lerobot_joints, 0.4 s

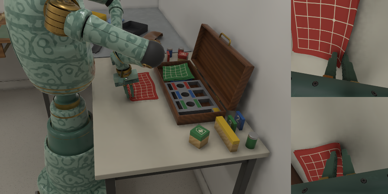R joints 76 24 -121 121 -163 88 3, 300 -95 825, 18 -2 -98, -98 11 -18, 13. L joints 74 33 -118 122 -164 83 -15, 321 124 825, 20 -3 -98, -97 11 -20, 13. Torso joints 379. Base. Camera 92 -1146 1537, 22 80 -56, 97 -25 1
{"right_j1.pos": 76.0, "right_j2.pos": 24.2, "right_j3.pos": -120.7, "right_j4.pos": 121.2, "right_j5.pos": -162.8, "right_j6.pos": 88.1, "right_j7.pos": 2.5, "right_grip.pos": 12, "left_j1.pos": 74.2, "left_j2.pos": 33.3, "left_j3.pos": -117.7, "left_j4.pos": 121.9, "left_j5.pos": -163.9, "left_j6.pos": 83.1, "left_j7.pos": -15.5, "left_grip.pos": 12, "t1.pos": 379.5, "forward.pos": 0.0, "left.pos": 0.0, "turn_left.pos": 0.0}

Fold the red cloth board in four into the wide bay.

{"right_j1.pos": 79.1, "right_j2.pos": 24.8, "right_j3.pos": -120.0, "right_j4.pos": 126.5, "right_j5.pos": -161.8, "right_j6.pos": 91.6, "right_j7.pos": 3.2, "right_grip.pos": 36, "left_j1.pos": 77.1, "left_j2.pos": 34.2, "left_j3.pos": -117.1, "left_j4.pos": 127.0, "left_j5.pos": -163.2, "left_j6.pos": 87.0, "left_j7.pos": -14.7, "left_grip.pos": 37, "t1.pos": 379.5, "forward.pos": 0.0, "left.pos": 0.1, "turn_left.pos": 0.0}
